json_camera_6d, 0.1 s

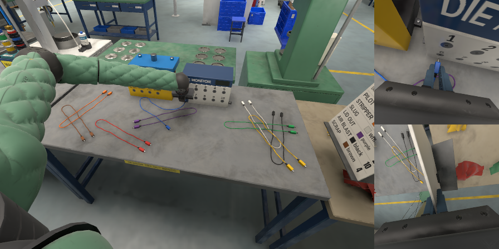R 686 -99 507, -20 66 72, 96 28 0, 4. L -10 -144 1015, 11 24 96, 98 14 -15, 12. Base. Head 19 45. Camera 671, 0 -71 -71
{"right": {"position": [0.686, -0.099, 0.507], "rotation": [0.206, -0.693, 0.691, 0.959, 0.284, -0.001], "gripper": 0.004}, "left": {"position": [-0.010, -0.144, 1.015], "rotation": [0.172, -0.960, 0.219, 0.979, 0.142, -0.149], "gripper": 0.012}, "base": [0.000, 0.000, 0.000], "head": [0.340, 0.777]}

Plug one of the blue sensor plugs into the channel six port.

{"right": {"position": [0.687, -0.101, 0.506], "rotation": [0.206, -0.692, 0.692, 0.958, 0.288, 0.003], "gripper": 0.000}, "left": {"position": [-0.009, -0.145, 1.017], "rotation": [0.172, -0.960, 0.220, 0.979, 0.142, -0.148], "gripper": 0.000}, "base": [0.000, 0.000, 0.000], "head": [0.339, 0.777]}
